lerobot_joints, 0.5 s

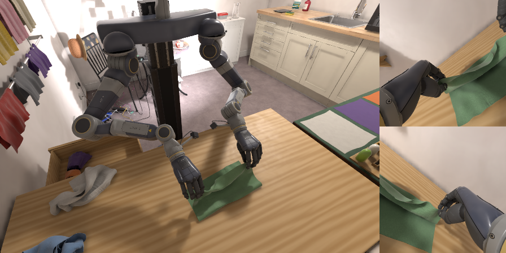R joints 45 58 -99 98 -4 -52 74, 595 -106 855, 47 6 -88, 87 11 47, 0, tips 16 43 122, 21 56 125, 4 54 124, -13 52 122, -28 53 109. L joints 55 39 -92 103 -9 -51 55, 571 129 850, 48 -4 -88, -88 7 -48, 0, tips 15 -43 123, 21 -55 125, 4 -54 124, -13 -50 122, -27 -52 109. Torso joints 530. Base. Camera 872 -241 1449, -69 28 -67, 40 92 -3
{"right_j1.pos": 45.1, "right_j2.pos": 57.8, "right_j3.pos": -99.2, "right_j4.pos": 97.7, "right_j5.pos": -4.2, "right_j6.pos": -51.6, "right_j7.pos": 73.8, "right_grip.pos": 0, "right_thumb_x.pos": 15.8, "right_thumb_y.pos": 43.2, "right_thumb_z.pos": 122.3, "right_index_x.pos": 21.2, "right_index_y.pos": 56.1, "right_index_z.pos": 125.1, "right_middle_x.pos": 4.1, "right_middle_y.pos": 54.5, "right_middle_z.pos": 124.5, "right_ring_x.pos": -12.6, "right_ring_y.pos": 51.8, "right_ring_z.pos": 121.6, "right_little_x.pos": -28.0, "right_little_y.pos": 53.5, "right_little_z.pos": 109.2, "left_j1.pos": 54.8, "left_j2.pos": 38.6, "left_j3.pos": -91.6, "left_j4.pos": 102.9, "left_j5.pos": -9.4, "left_j6.pos": -51.4, "left_j7.pos": 54.5, "left_grip.pos": 0, "left_thumb_x.pos": 14.7, "left_thumb_y.pos": -42.6, "left_thumb_z.pos": 122.7, "left_index_x.pos": 21.0, "left_index_y.pos": -54.9, "left_index_z.pos": 125.3, "left_middle_x.pos": 3.7, "left_middle_y.pos": -53.7, "left_middle_z.pos": 124.4, "left_ring_x.pos": -12.6, "left_ring_y.pos": -49.9, "left_ring_z.pos": 121.8, "left_little_x.pos": -27.1, "left_little_y.pos": -51.7, "left_little_z.pos": 109.5, "t1.pos": 530.0, "forward.pos": 0.0, "left.pos": 0.0, "turn_left.pos": 0.0}

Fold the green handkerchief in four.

{"right_j1.pos": 52.8, "right_j2.pos": 51.7, "right_j3.pos": -107.4, "right_j4.pos": 100.2, "right_j5.pos": -15.5, "right_j6.pos": -48.0, "right_j7.pos": 77.4, "right_grip.pos": 0, "right_thumb_x.pos": 16.2, "right_thumb_y.pos": 48.6, "right_thumb_z.pos": 120.3, "right_index_x.pos": 20.2, "right_index_y.pos": 51.4, "right_index_z.pos": 122.9, "right_middle_x.pos": 4.2, "right_middle_y.pos": 54.4, "right_middle_z.pos": 124.0, "right_ring_x.pos": -12.6, "right_ring_y.pos": 52.5, "right_ring_z.pos": 121.6, "right_little_x.pos": -27.9, "right_little_y.pos": 53.4, "right_little_z.pos": 109.2, "left_j1.pos": 65.9, "left_j2.pos": 30.8, "left_j3.pos": -103.5, "left_j4.pos": 104.6, "left_j5.pos": -21.8, "left_j6.pos": -48.6, "left_j7.pos": 58.5, "left_grip.pos": 0, "left_thumb_x.pos": 16.0, "left_thumb_y.pos": -48.9, "left_thumb_z.pos": 120.0, "left_index_x.pos": 20.9, "left_index_y.pos": -49.5, "left_index_z.pos": 123.4, "left_middle_x.pos": 3.9, "left_middle_y.pos": -53.5, "left_middle_z.pos": 123.9, "left_ring_x.pos": -12.6, "left_ring_y.pos": -49.8, "left_ring_z.pos": 121.8, "left_little_x.pos": -27.0, "left_little_y.pos": -51.7, "left_little_z.pos": 109.5, "t1.pos": 530.4, "forward.pos": 0.0, "left.pos": 0.0, "turn_left.pos": 0.0}
